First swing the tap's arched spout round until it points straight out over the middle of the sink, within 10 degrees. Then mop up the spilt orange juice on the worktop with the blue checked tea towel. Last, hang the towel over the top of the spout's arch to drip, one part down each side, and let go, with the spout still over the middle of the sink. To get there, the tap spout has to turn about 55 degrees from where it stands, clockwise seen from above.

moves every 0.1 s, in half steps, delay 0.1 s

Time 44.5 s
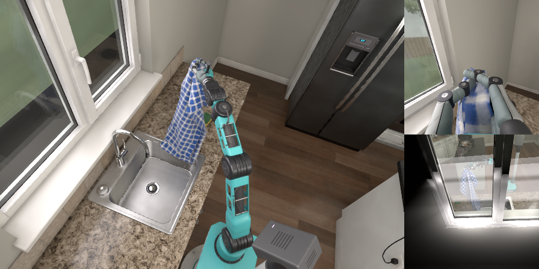C551 R521690504469503595595502531000t500499619i519495618m500513626r481504623

R566576528478512493500
R551586522475508492500
R541594517475506492500
R529600512478506493500r500488494
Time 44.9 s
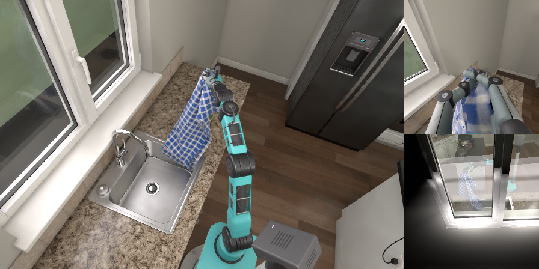C551 R533709510476522595597501524000t500500619i519495618m500514626r481504623

R516602507478504493500
R508604503476502494500
R504606502478500495500
R500606500478500495500
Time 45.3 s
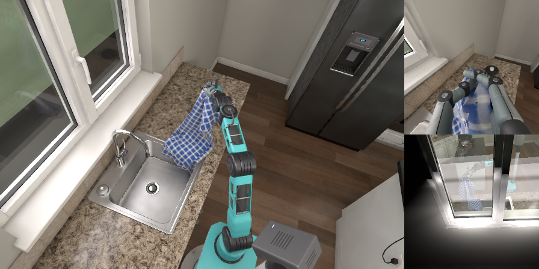C551 R536733511479538590597500522000t500500619i519495618m500514626r481504623

R499604498478500495500
R499604498478500495500
R500606500480500496500
R500606500483500496500
